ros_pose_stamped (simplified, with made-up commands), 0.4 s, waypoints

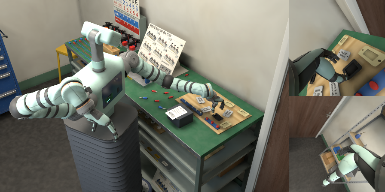R 357 -434 503, 0 0 -100, 100 0 0, 81, tips 13 -10 103, 18 89 104, 3 90 105. L 551 396 67, -1 1 -100, -49 -87 0, 49, tips 13 -9 105, 21 -70 105, 6 -70 105. Base. Camera 899 -1059 1284, -40 69 -60, 88 48 -4
right_pose: {position: {x: 0.3567, y: -0.4336, z: 0.5035}, orientation: {x: -0.706, y: -0.708, z: -0.001, w: 0.001}}
right_gripper: {position: 0.0806}
right_thumb: {thumb_x: 0.0126, thumb_y: -0.0104, thumb_z: 0.1033}
right_index: {index_x: 0.0178, index_y: 0.0890, index_z: 0.1043}
right_middle: {middle_x: 0.0034, middle_y: 0.0896, middle_z: 0.1053}
left_pose: {position: {x: 0.5514, y: 0.3964, z: 0.0669}, orientation: {x: -0.967, y: 0.255, z: 0.003, w: 0.002}}
left_gripper: {position: 0.0492}
left_thumb: {thumb_x: 0.0127, thumb_y: -0.0087, thumb_z: 0.1046}
left_index: {index_x: 0.0205, index_y: -0.0705, index_z: 0.1053}
left_middle: {middle_x: 0.0057, middle_y: -0.0704, middle_z: 0.1050}
base: {forward: 0.0000, left: 0.0000, turn_left: 0.000}

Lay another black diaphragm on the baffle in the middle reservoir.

right_pose: {position: {x: 0.3562, y: -0.4336, z: 0.5037}, orientation: {x: -0.706, y: -0.708, z: -0.001, w: 0.001}}
left_pose: {position: {x: 0.5608, y: 0.3888, z: 0.0526}, orientation: {x: -0.965, y: 0.263, z: -0.001, w: -0.002}}
left_gripper: {position: 0.0491}
left_thumb: {thumb_x: 0.0127, thumb_y: -0.0080, thumb_z: 0.1046}
left_index: {index_x: 0.0205, index_y: -0.0707, index_z: 0.1053}
left_middle: {middle_x: 0.0057, middle_y: -0.0702, middle_z: 0.1050}
base: {forward: -0.0002, left: 0.0001, turn_left: 0.000}
